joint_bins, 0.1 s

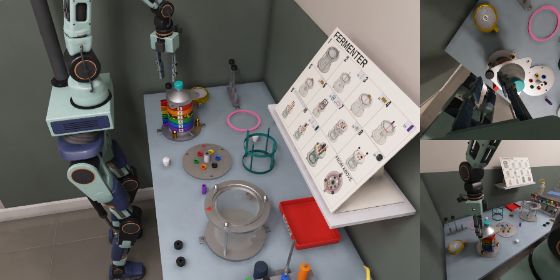R joints -16 6 8 133 -1 42 148, 329 128 241, 0 0 -100, 83 -55 0, 42. Torso joints 431. Base. Camera 235 -1204 1065, 15 73 -67, 98 -20 0

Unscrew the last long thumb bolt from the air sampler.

127 132 128 130 127 122 129 78 128 128 128 128
